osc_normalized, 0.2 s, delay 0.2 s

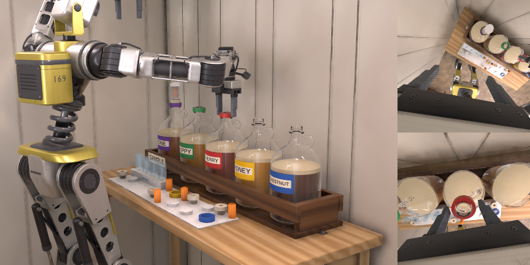R 469 -335 310, 0 0 -100, -19 -98 0, 66. L 427 123 671, 0 0 -100, 0 -100 0, 110. Base. Camera -1051 -1481 589, 75 63 -18, 64 -77 -1

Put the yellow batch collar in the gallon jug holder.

[-0.072, 0.027, 0.081, 0.000, 0.001, -0.027, -0.19, 0.000, 0.000, 0.000, 0.000, 0.000, 0.000, -1.00, 0.000, 0.000, 0.000]
